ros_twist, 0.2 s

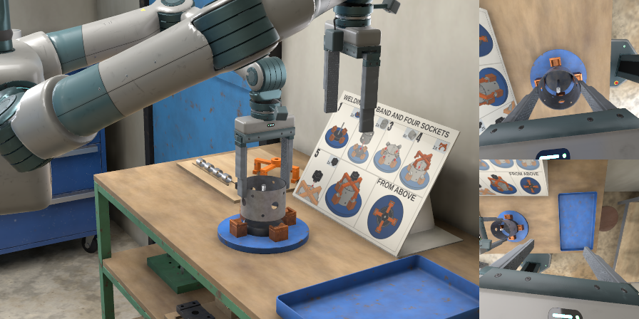R 642 -319 362, 0 0 -100, 0 -100 0, 128. L 603 -14 119, -1 1 -100, -99 -16 0, 101. Camera -34 -1571 751, 33 89 -32, 94 -35 0

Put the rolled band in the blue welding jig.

right_twist: {linear: {x: 0.000, y: 0.000, z: 0.000}, angular: {x: 0.00, y: 0.00, z: 0.00}}
right_gripper: {position: 0.128}
left_twist: {linear: {x: -0.001, y: 0.003, z: -0.005}, angular: {x: 0.00, y: 0.00, z: 0.00}}
left_gripper: {position: 0.091}
